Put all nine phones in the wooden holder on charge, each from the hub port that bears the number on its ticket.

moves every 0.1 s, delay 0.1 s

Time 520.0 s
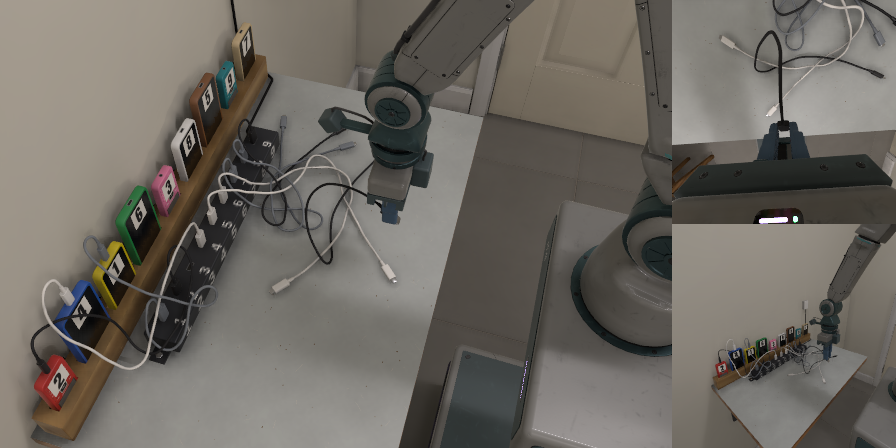C554 R518690393501600502528498596015e562557377

R467500468501501507500
R462503473502501510500
R460503476503500511500
R459502476503500512500
R458502476504500513500
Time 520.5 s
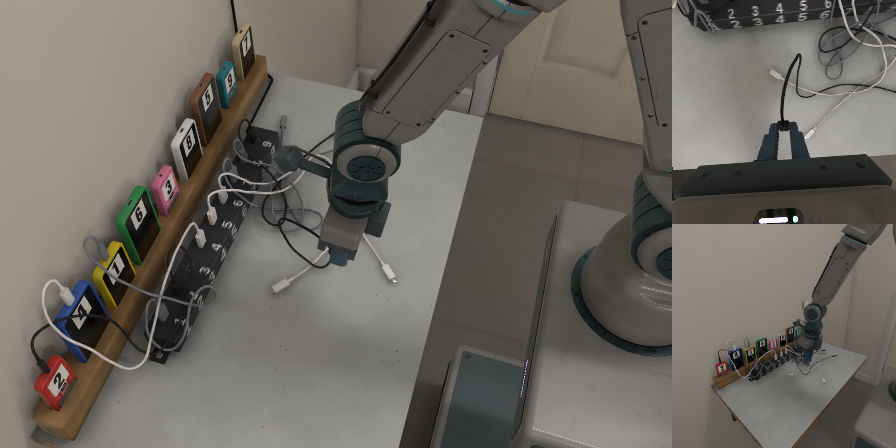C554 R499691377486599506530498595015e556559369

R459503479504500513500
R463504487504500513500
R468506497504500514500
R472508506504500514500
R473509512505500514500
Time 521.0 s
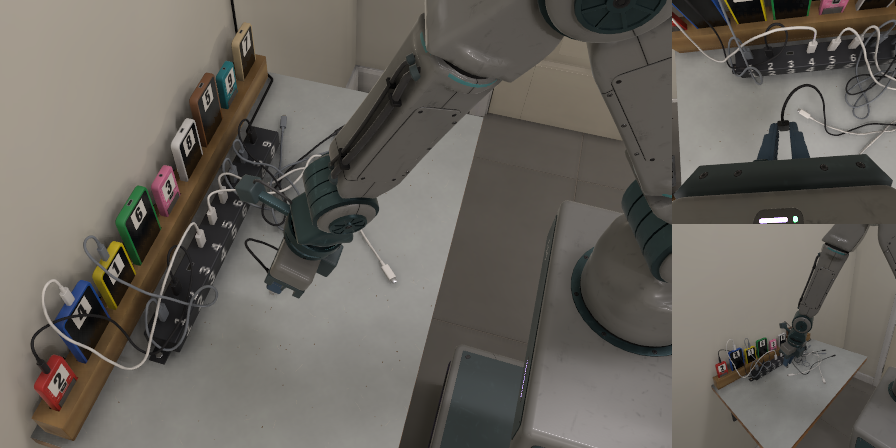C554 R479694370463592513530499595015e546563355

R474508515505500514500
R475507514505500514500
R478506513504500513500e480520479
R481505511504500511500
R487503508503500508500
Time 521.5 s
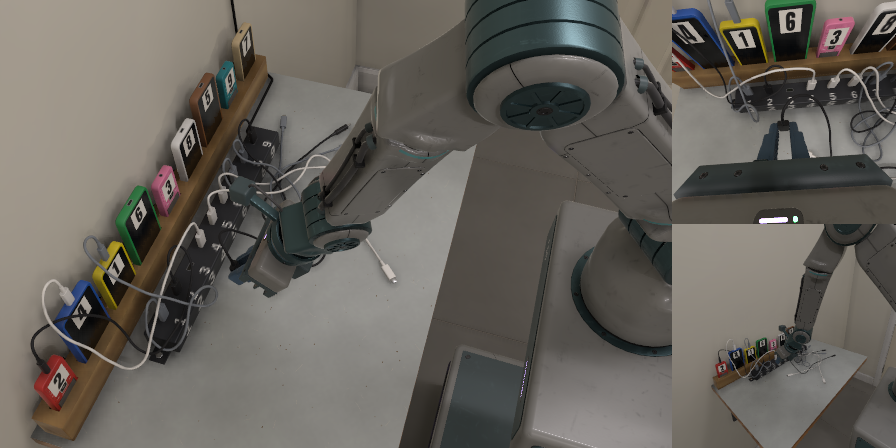C554 R466698376442579519530499595015e534573342

R492502506502500505500
R496501504
R498500501500500501500
hold
R501500500
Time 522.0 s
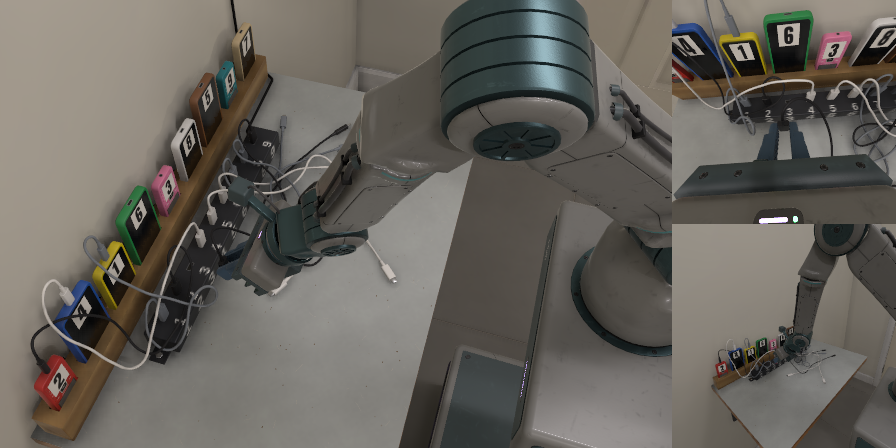C554 R462698378437575521530499595015e530577339

R500500501
R497502502
R493504505
R487506508500500501500
R483507510
R482508510501500501500
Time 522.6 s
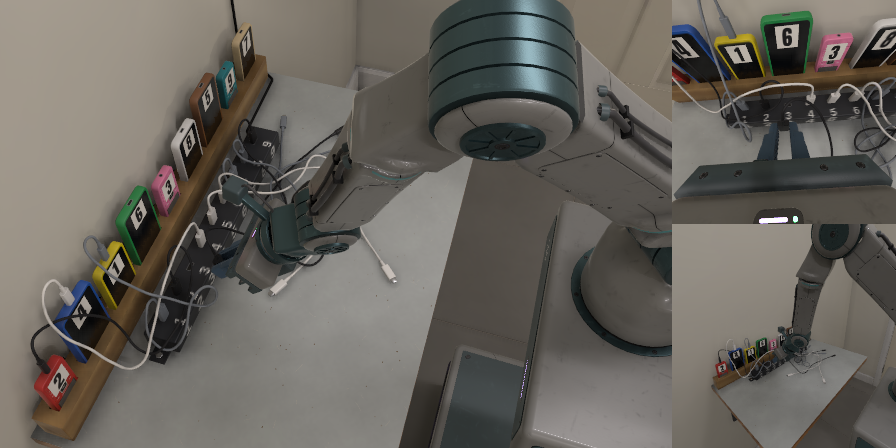C554 R459700380436574521531499595015e528579341

R482507510501500501500
R483506509
R485504507500500501500
R489502505
R493501503
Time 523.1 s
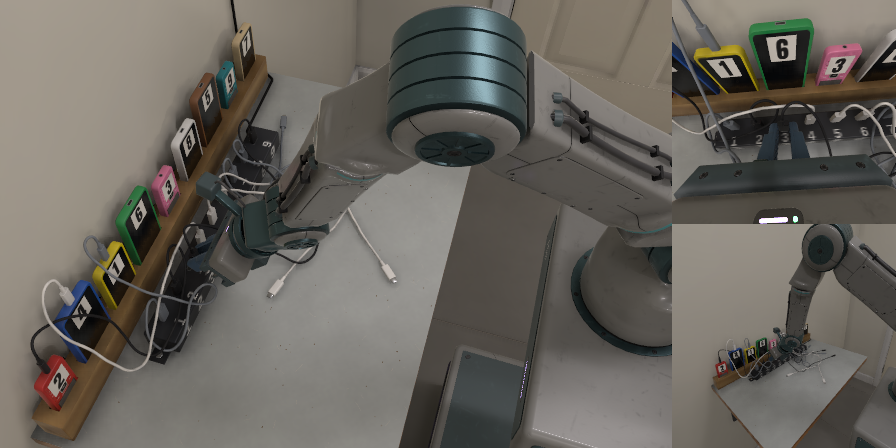C554 R450704385436573522531499595015e522585344

R497501501
hold
hold
hold
R499501501
R499502501
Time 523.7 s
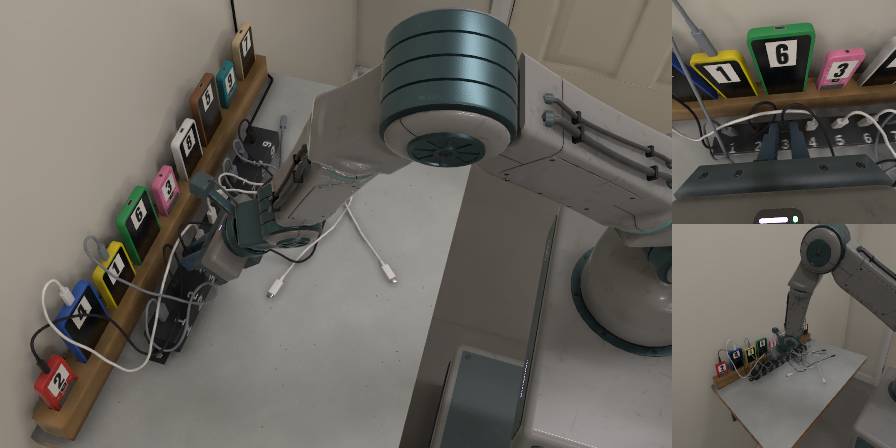C554 R448704386435573522531499595015e521586345

R499503500
R499502500
hold
hold
hold
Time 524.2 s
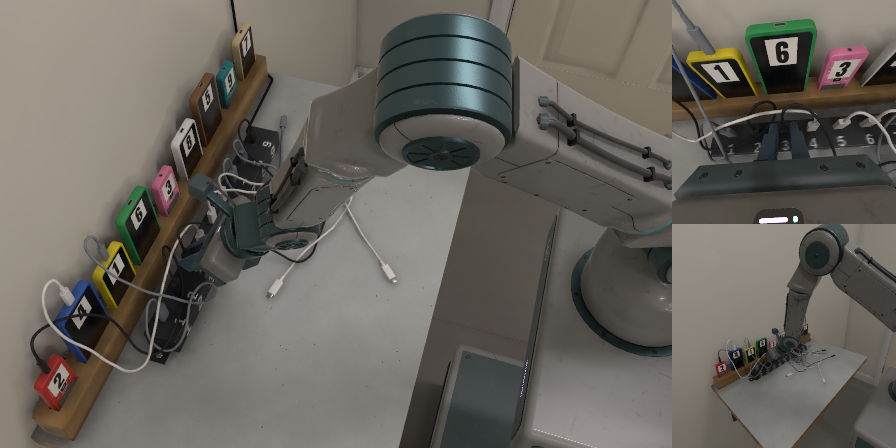C554 R447705386435573522531499595015e520587345

R500501501
R500503501
R500504500
R500503500
R500503500
R500504500
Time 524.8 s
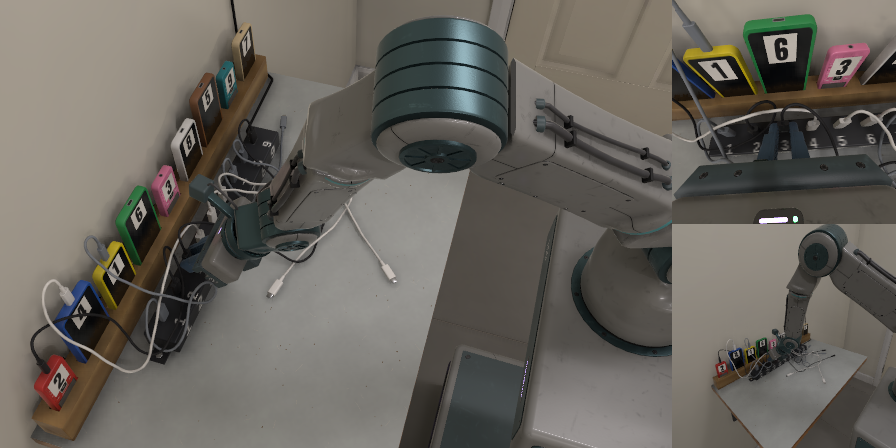C554 R447706386435573522531499595015e519588345

hold
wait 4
R500503501
R500504501
R500505501
R500506501
